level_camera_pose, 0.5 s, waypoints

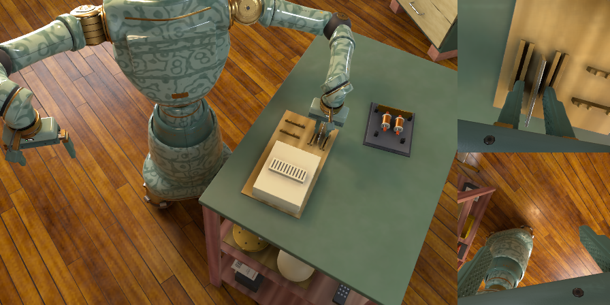R -443 864 551, 0 100 0, -98 0 -19, 110. L 317 1094 802, 0 100 -1, -92 0 39, 25. Base. Camera 2014, 1 84 55, 100 -1 0
R389716388500600500402500481110 L579773450500600499408500539025 B500500500

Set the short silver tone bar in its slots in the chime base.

L579773451499600500408499539025
